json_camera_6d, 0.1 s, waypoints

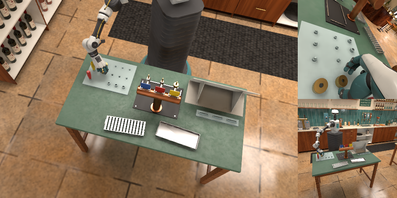R -335 -216 1788, -6 46 89, 65 69 -31, 43, tips 15 18 124, 24 76 125, 6 75 125, -10 41 66, -22 39 59. Base. Camera 1552, 6 -45 -89
{"arm": {"position": [-0.335, -0.216, 1.788], "rotation": [0.754, -0.563, 0.338, 0.654, 0.690, -0.311], "gripper": 0.043, "thumb": [0.015, 0.018, 0.124], "index": [0.024, 0.076, 0.125], "middle": [0.006, 0.075, 0.125], "ring": [-0.010, 0.041, 0.066], "little": [-0.022, 0.039, 0.059]}, "base": [0.000, 0.000, 0.000]}

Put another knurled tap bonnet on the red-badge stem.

{"arm": {"position": [-0.336, -0.214, 1.794], "rotation": [0.755, -0.562, 0.338, 0.653, 0.690, -0.311], "gripper": 0.043, "thumb": [0.016, 0.018, 0.124], "index": [0.024, 0.076, 0.125], "middle": [0.006, 0.075, 0.125], "ring": [-0.010, 0.041, 0.066], "little": [-0.021, 0.039, 0.059]}, "base": [0.000, 0.000, 0.000]}
